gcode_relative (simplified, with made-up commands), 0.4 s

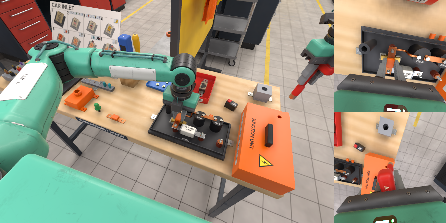R 641 -256 216, 0 0 -100, 37 -93 0, 21. L 497 104 59, 0 1 -100, -7 -100 -1, 21. Base. Camera 129 24 540, 60 21 -77, 32 -95 0

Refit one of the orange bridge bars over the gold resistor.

T1 G91 G1 X0.0 Y0.0 Z0.0 A0.0 B0.0 C0.0 S0.0
T2 G91 G1 X-0.1 Y0.3 Z-3.6 A-0.4 B-0.1 C0.0 S32.5
